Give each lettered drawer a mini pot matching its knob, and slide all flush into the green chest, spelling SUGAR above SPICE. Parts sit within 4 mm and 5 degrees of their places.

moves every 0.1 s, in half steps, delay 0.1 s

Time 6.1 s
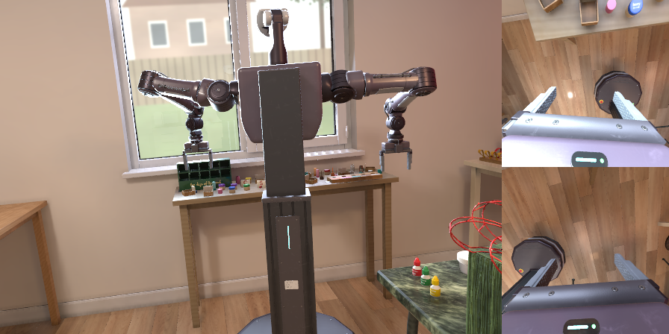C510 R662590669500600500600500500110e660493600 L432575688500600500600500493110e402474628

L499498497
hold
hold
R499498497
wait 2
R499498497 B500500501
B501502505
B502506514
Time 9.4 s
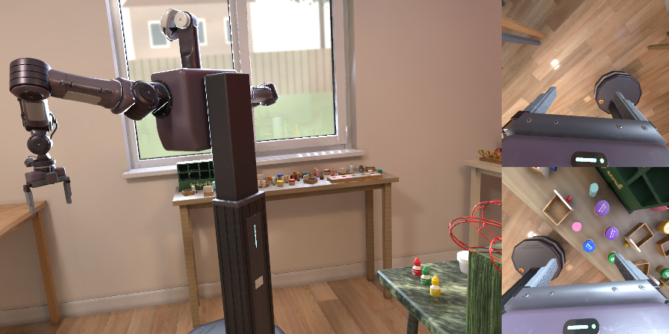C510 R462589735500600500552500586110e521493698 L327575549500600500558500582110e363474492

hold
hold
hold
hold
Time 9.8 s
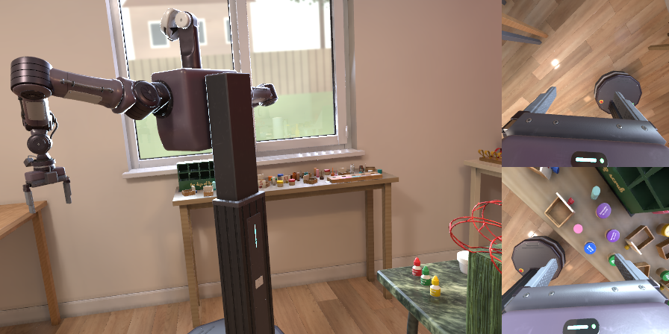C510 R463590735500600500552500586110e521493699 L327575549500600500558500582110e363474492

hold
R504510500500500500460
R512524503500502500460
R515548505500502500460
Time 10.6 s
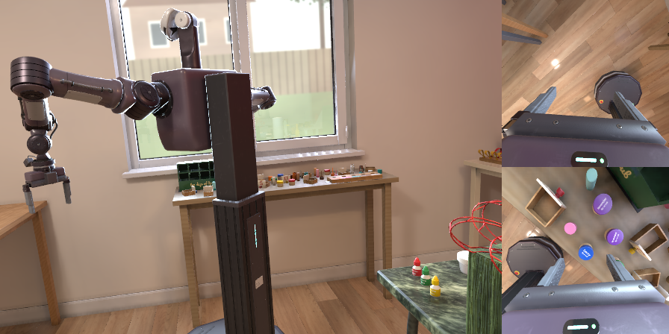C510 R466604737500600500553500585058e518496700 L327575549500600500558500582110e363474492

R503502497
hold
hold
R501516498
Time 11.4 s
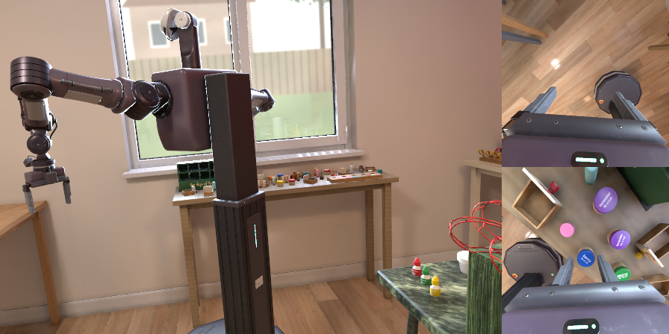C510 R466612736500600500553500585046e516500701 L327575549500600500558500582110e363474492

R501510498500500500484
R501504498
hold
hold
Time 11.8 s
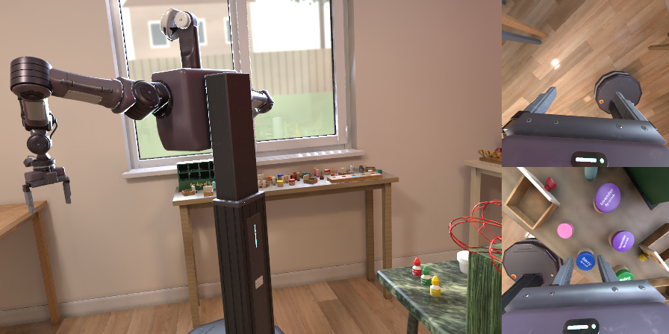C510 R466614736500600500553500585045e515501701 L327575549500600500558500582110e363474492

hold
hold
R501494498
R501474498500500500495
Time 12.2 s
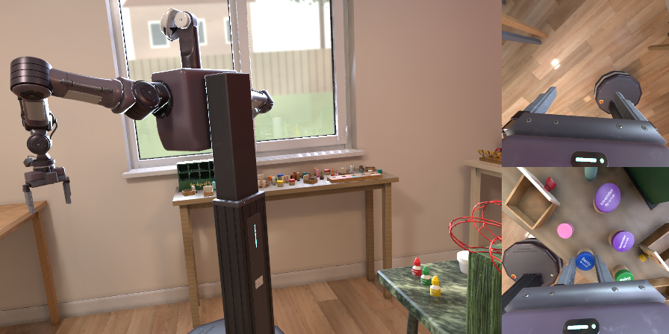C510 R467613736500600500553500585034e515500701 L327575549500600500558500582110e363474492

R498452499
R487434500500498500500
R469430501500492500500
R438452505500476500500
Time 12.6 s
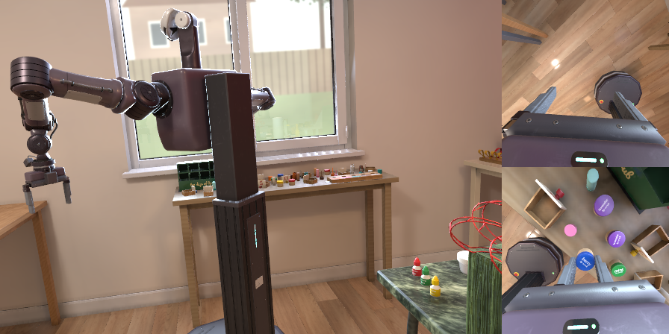C510 R463600737500600500551500586034e517497700 L327575549500600500558500582110e363474492

R411482507500460500500
R393496508500450500500
R388498510500444500500
R386498509500442500500e397532523
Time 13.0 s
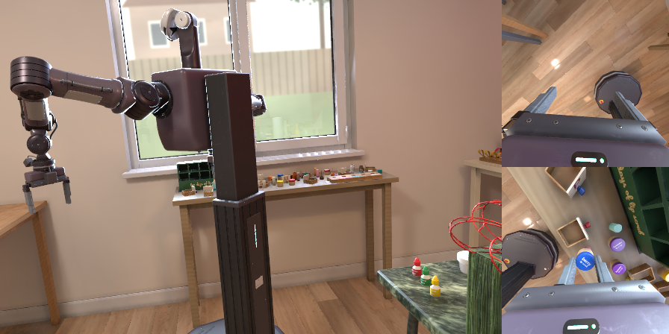C510 R440598739500600499516501599034e502507706 L327575549500600500558500582110e363474492

R386500509502442501500e391526516
R388498510502440501500e386520509
R393502508500442500500
R411502507502450501500
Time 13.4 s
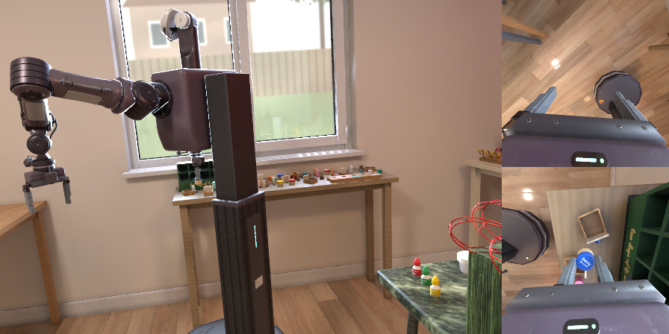C510 R412599742500600499467501594034e477511708 L327575549500600500558500582110e363474492

R434502505502462501500
R461500504502478501500
R479498502
R494500499
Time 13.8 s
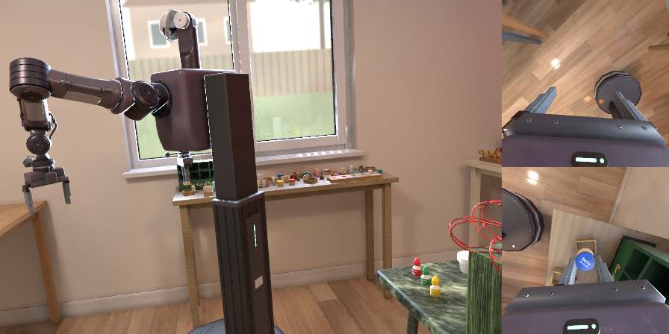C510 R404599742500600500454500589034e465511706 L327575549500600500558500582110e363475492

hold
hold
R503498499
hold
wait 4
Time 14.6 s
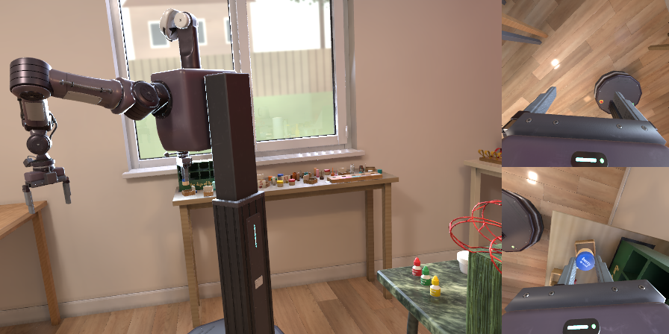C510 R404599743500600500454500589034e465511706 L327575549500600500558500582110e363475492

R503498499
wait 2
R508526502
R513554506
R511556505
R507544503
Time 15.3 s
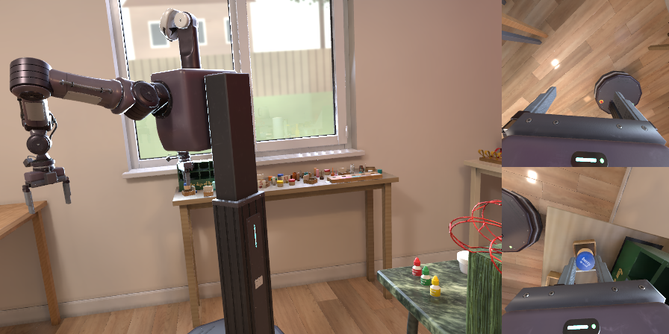C510 R405608744500600500454500589034e463515705 L327575549500600500558500582110e363475492

R506528501
R503512499502500501525
R502504496
R503500497500500500500
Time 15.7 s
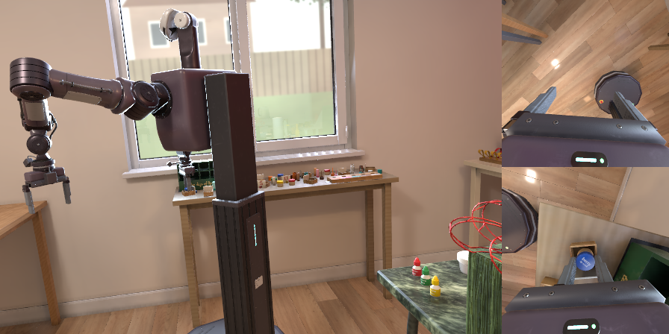C510 R406613744500600500454500589034e462516704 L327575549500600500558500582110e363475492

hold
hold
hold
R506498501
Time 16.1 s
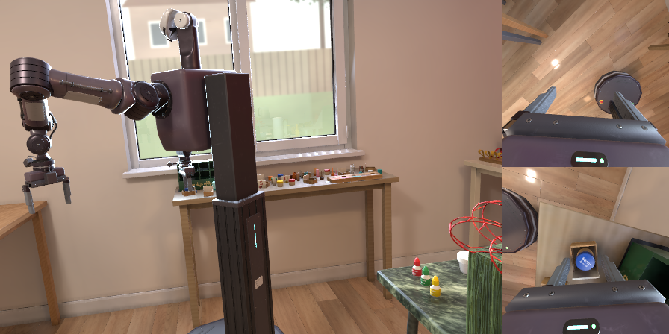C510 R406613744500600500454500589059e462516704 L327575549500600500558500582110e363475492

R523502508
R539506516
R539504516
R528502511500500500486
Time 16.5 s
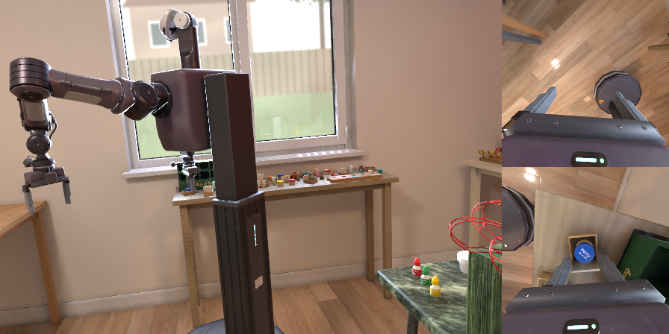C510 R412614747500600500454500589059e466516705 L327575549500600500558500582110e363475492

hold
R505498498
hold
hold
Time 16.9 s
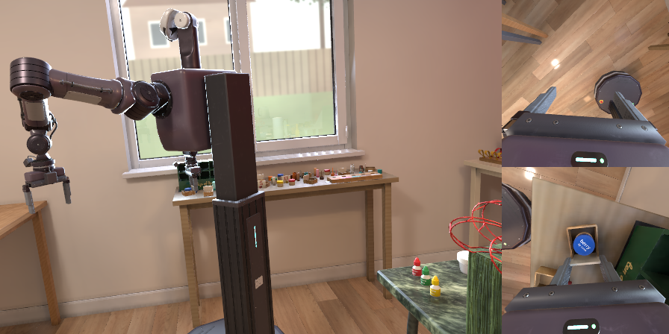C510 R413614747500600500454500589051e467516705 L327575549500600500558500582110e363474492

hold
R503494499500500500492
R503476499
R501454498
R501434494499502502500
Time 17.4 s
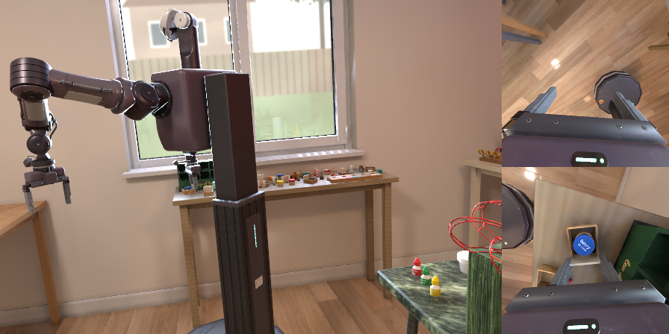C510 R413609748500600500454500589051e469514706 L327575549500600500558500582110e363475492

R504428491500508500500
R504450491500528500500
R502480490500548500500
R502496490500562500500
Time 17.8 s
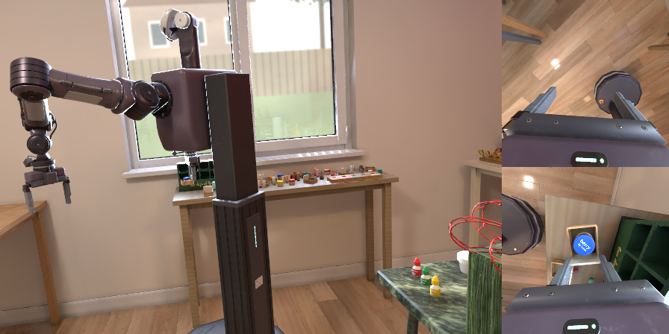C510 R414598746500600501479499598051e474511707 L327575549500600500558500582110e363475492

R502498490500570500500e501502498
R505498489499572502500e498494504
R507496490499572502500e501496503
R504496491500572500500e498504499
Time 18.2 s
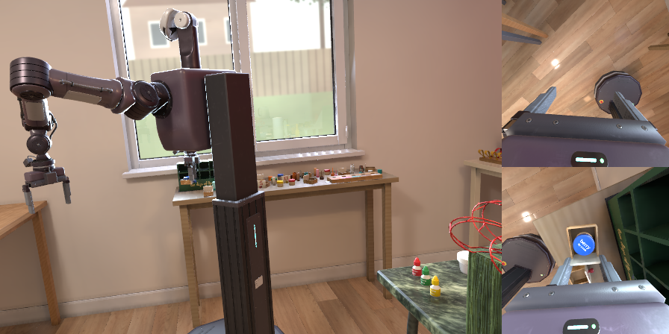C510 R414598744500600500527500596051e476511708 L327575549500600500558500582110e363474492

R503498493500572500500e496498500
R503498493499572502500e497494503
R504498495499572502500e498506499
R505498498500574500500e496506498
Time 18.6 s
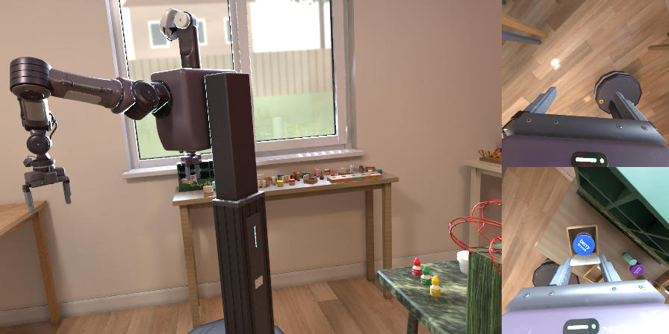C510 R415598743500600500579500561051e477511708 L327575549500600500558500582110e363474492

R507498499500572500500e495496502
R505498503500566500500
R503498503500558500500
R502498510500538500500
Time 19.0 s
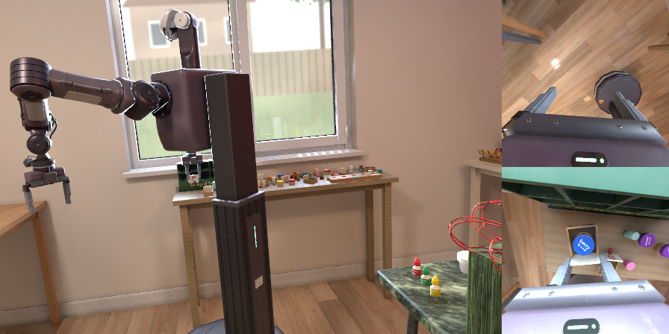C510 R415598744500600500598500519051e476511708 L327575549500600500558500582110e363474492

R501498516500516500500
R501498518500504500500
R501498518
R501496512502500501500
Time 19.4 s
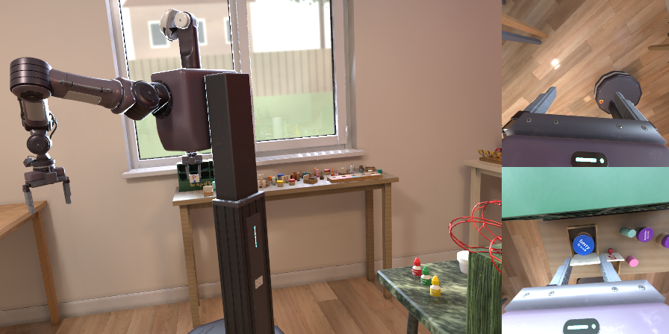C510 R415598748500600500599500514051e473511707 L327575549500600500558500582110e363474492

hold
hold
hold
hold
hold
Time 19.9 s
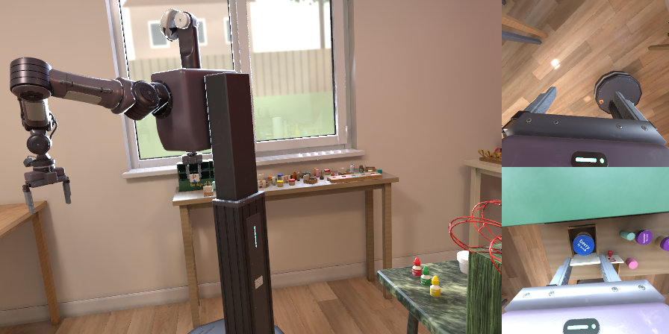C510 R415598748500600500599500514051e473511707 L327575549500600500558500582110e363474492

hold
R501498498e488494501
Re488484503
Re489480504
Re489476506
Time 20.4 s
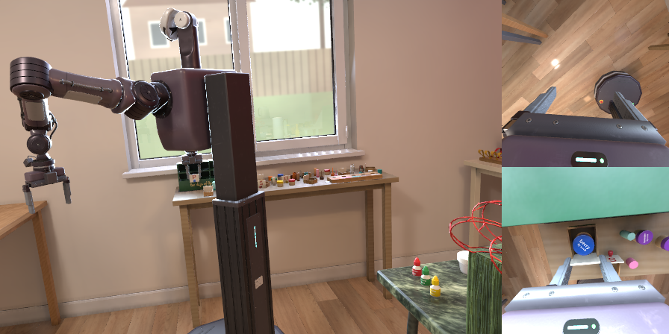C510 R415598748500600500599500514051e473508708 L327575549500600500558500582110e363474492

Re489476504
R503498499e488478503
Re485478504
Re486480502
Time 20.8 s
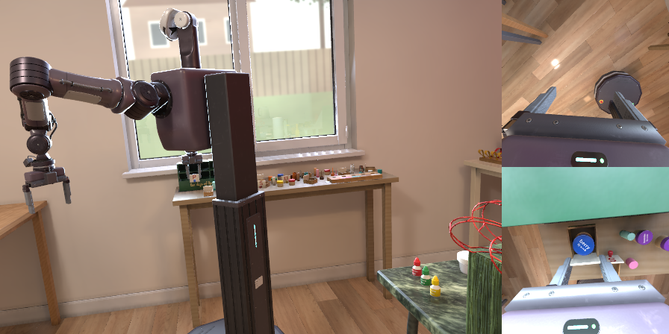C510 R415598748500600500599500514051e472502709 L327575549500600500558500582110e363474492

R502498501e487482500
R499498506500502500500e482486496
R499498517
R497498530
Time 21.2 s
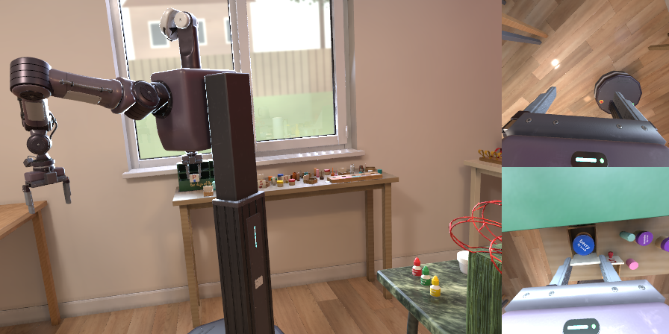C510 R415598750500600500599500513051e469499709 L327575549500600500558500582110e363474492

R497502540
R495502548
R496502547
R499502535e418528467
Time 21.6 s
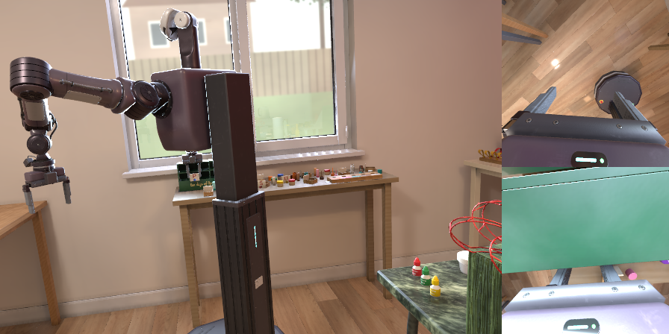C510 R413599761500600499599500513051e455503705 L327575549500600500558500582110e363474492

R499498522502500501510e437524469
R500498509502500501507e466516482
Re487506494
hold
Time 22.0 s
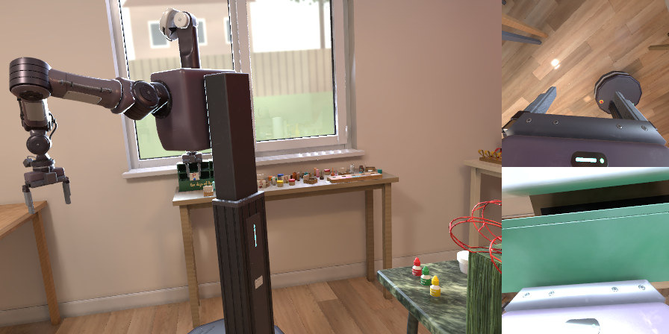C510 R412599764500600500599500514060e448506701 L327575549500600500558500582110e363474492

hold
R504498495
R510504489501502498500
R509504480504500500500
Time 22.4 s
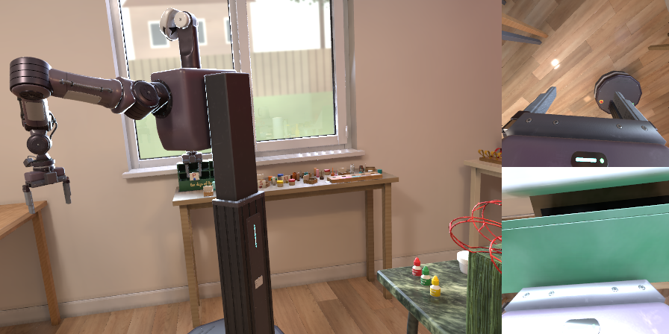C510 R413599763501600500599499513058e449505702 L327575549500600500558500582110e363474492

R506494477510498502500
R504488482512498503500
R501494487
hold
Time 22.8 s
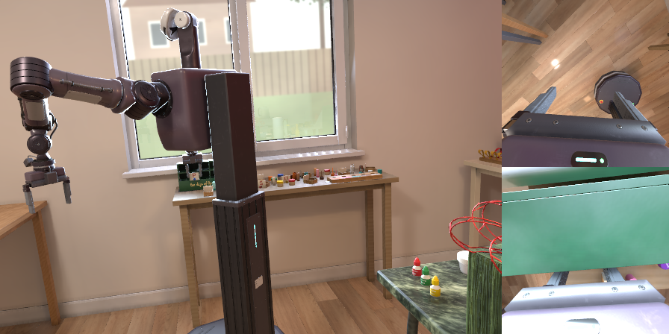C510 R413598760499600507599500514058e464502708 L327575549500600500558500582110e363474492

hold
R502500496
R504498495500500500482
hold
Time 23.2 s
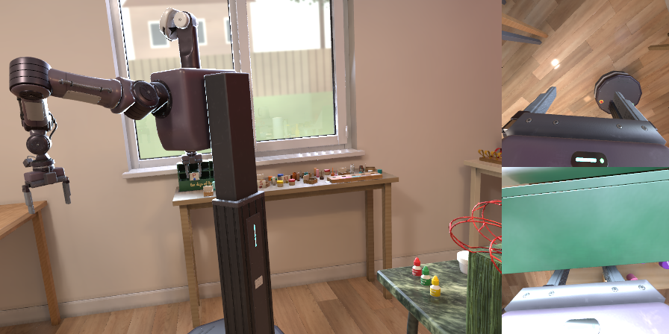C510 R413598760499600507599500514058e464502708 L327575549500600500558500582110e363474492

hold
hold
hold
hold
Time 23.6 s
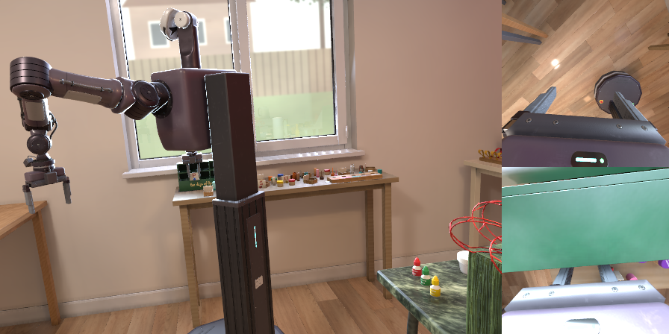C510 R413598760499600507599500514040e464502708 L327575549500600500558500582110e363474492

R503498499
R500498509
R499498522
R499500522
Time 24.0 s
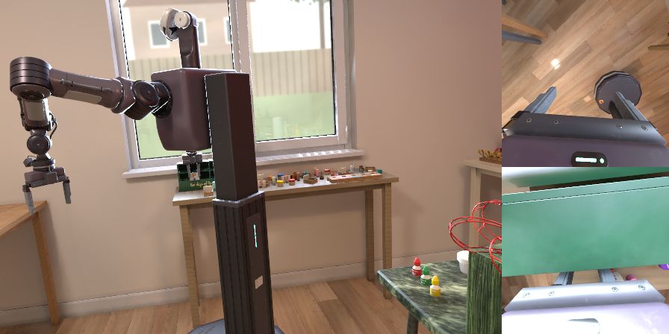C510 R413598762499600507599500514040e461503707 L327575549500600500558500582110e363474492

R500498515
R501496507
hold
hold
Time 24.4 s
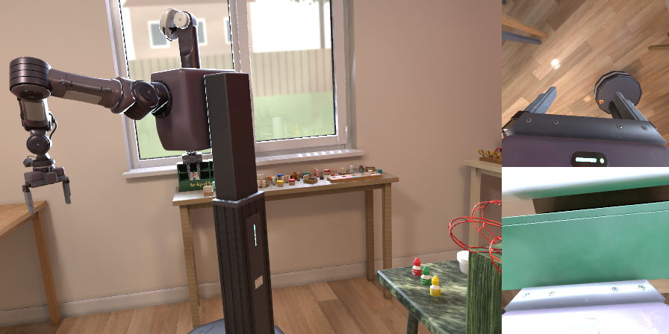C510 R412598765499600506599500514040e457504705 L327575549500600500558500582110e363474492

R503498499
hold
hold
R506500487
